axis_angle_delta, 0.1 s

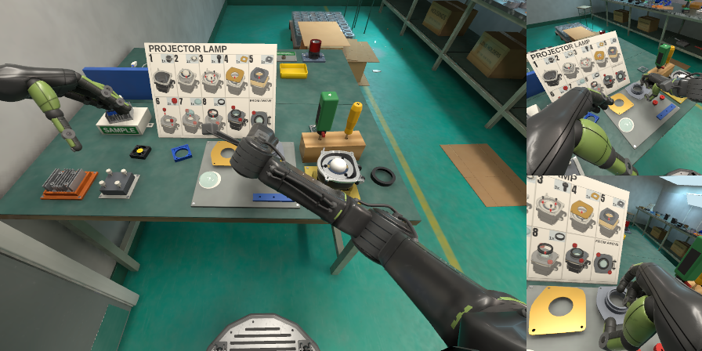R 573 30 97, 40 24 -88, 85 -46 27, 26, tips 16 18 106, 16 75 108, 6 43 74, -10 40 66, -21 39 59. L 440 293 287, -21 -54 -82, -93 36 1, 96, tips 15 12 123, 21 -106 124, 4 -106 125, -13 -107 122, -28 -104 102. Base. Head -1 51. Camera 99 1 553, 63 -1 -78, -2 -100 0

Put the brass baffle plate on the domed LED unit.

right position: 0.9 3.3 -2.0; rotation: -0.52 0.60 0.60 13.6; gripper: 2.6; thumb: 0.0 0.0 0.0; index: 0.0 0.0 0.0; middle: 0.0 0.0 0.1; ring: 0.0 0.0 0.0; little: 0.0 0.0 0.0
left position: 0.0 0.0 0.0
base: 0.0 0.0 0.0
